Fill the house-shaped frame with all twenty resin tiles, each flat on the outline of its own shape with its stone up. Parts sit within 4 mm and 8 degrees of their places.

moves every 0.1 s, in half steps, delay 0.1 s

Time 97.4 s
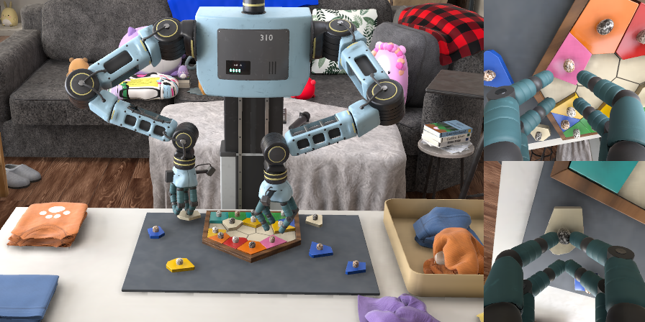C523 R457725702494600498539500408010t519487630i519513631m481507628r481495628e392641715 L523720670504600506407502537025t519521631i519480631m481481631r481519631e590639680

R558448464500534500500 L571496487501494502500
R582464447500548500500 L581498486501494502500r500501500
R603480432500560500500e585546419 L585500485502494501500e560476528
R612492427498564501500e598548421 L587500485502494501500
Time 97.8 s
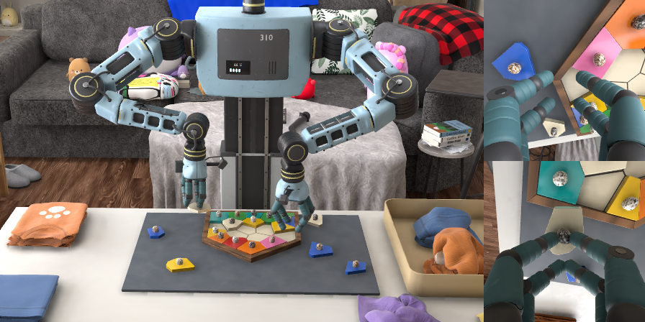C523 R467717696493600499519500402010t519487630i519513631m481506628r481494628e396643709 L534719667503600506406501534024t519520631i519480631m481481631r481519631e600636683

R615504429498566501500e607548431 L581502486500494500500
R610514434498562499500 L574504489500494500500
R589520447498550499500 L557512494500496500500
R562524463498536499500 L541518496500496500500
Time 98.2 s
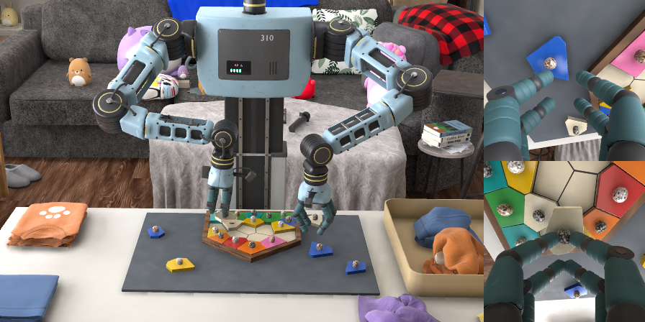C523 R486718684492600502482500402009t519487630i519513631m481506628r481494628e413651697 L548720665502600507405500531024t519520631i519480631m481481631r481520631e609632689

R534518480499520498500 L520516498
hold
hold
hold
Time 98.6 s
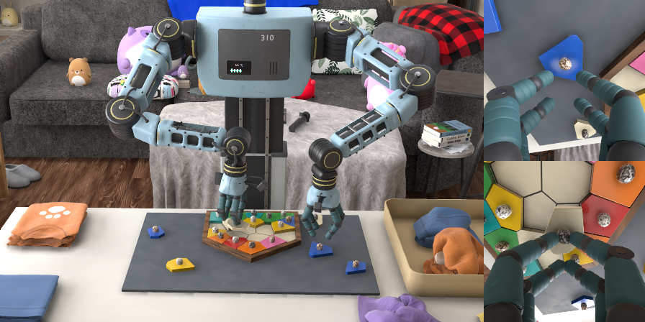C523 R492721680493600503470501405009t519487630i519513631m481506628r481494628e422654695 L552722664502600507404500529024t519520631i519480631m481480631r481520631e612632691

hold
hold
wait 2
R496500501
L497498503
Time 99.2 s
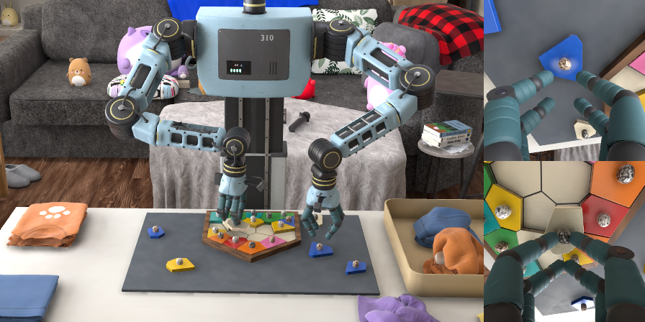C523 R492721680493600502470500404009t519487630i519513631m481506628r481494628e422655695 L552722664502600507404500530024t519520631i519480631m481480631r481520631e612632691

hold
R499500502
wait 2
R501512502498498499500 L500512500
R501524502496494499500 L499526498
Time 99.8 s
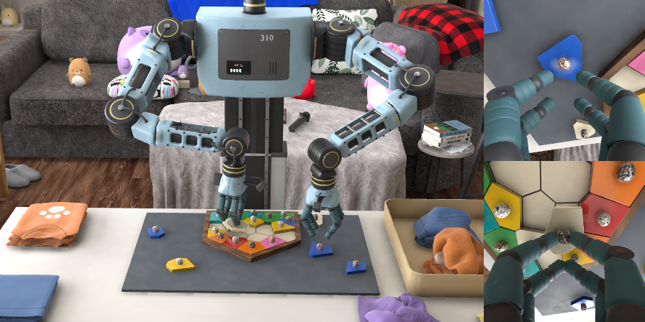C523 R492721680493600502470500404009t519487630i519513631m481506628r481494628e421655695 L551722664502600507404500530024t519520631i519480631m481480631r481520631e612632691

R499532502 L500534500
R499530502 L500534500
R496522501 L501526502
R494514500 L498516501
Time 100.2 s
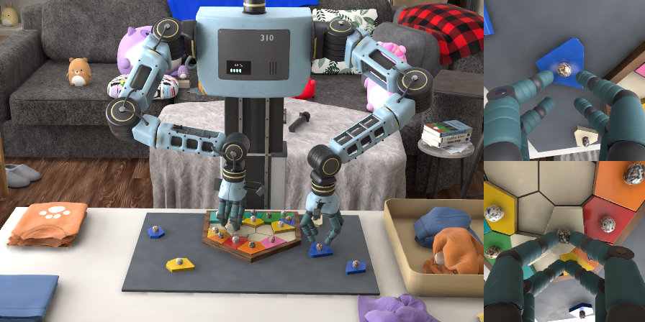C523 R492726680494600501473499404009t519487630i519513631m481506628r481494628e422656696 L552727664502600507404500530024t519520631i519480631m481480631r481520631e610635691

R493508498 L499508502
hold
hold
hold
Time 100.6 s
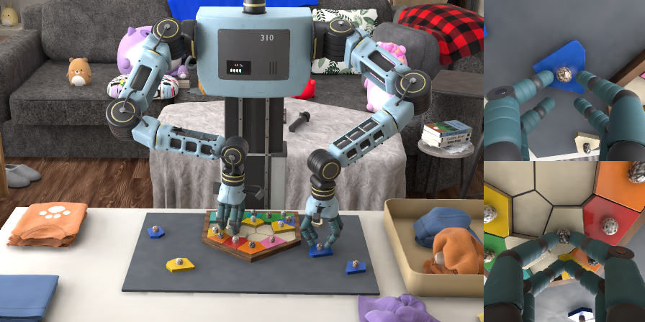C523 R491728679494600500473499404009t519487630i519513631m481506628r481494628e422656696 L551729664502600507404500530024t519520631i519480631m481480631r481520631e609636690

Rt500507498i500488495m500495498r500506498 Lt500496500i500504500m500504500r500496500
Rt500502499i500496498m500498499r500502499 L498502501
Rt500499500i500501500m500501500r500499500 Lt500496500i500504500m500504500r500496500
Rt500497500i500503500m500503500r500497500 Lt500496500i500504500m500504500r500496500
Rt500495500i500505500m500505500r500495500 Lt500496500i500504500m500504500r500496500
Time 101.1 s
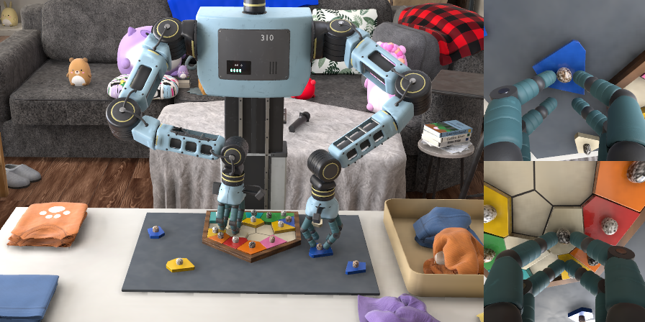C523 R491728679494600500473499404011t519486630i519513631m481507628r481494628e422656696 L551730664502600507404500530017t519517631i519483631m481484631r481517631e609636690

R499496502 Lt500496500i500504500m500504500r500496500
R499478502 Lt500499499i500503499m500502499r500498499
R499458502i500502500m500503500r500496500 L501496502t500495498i500509496m500507497r500493497
R490450501500492500500m500505501r500494501 L501476502t500491496i500515493m500512494r500488494
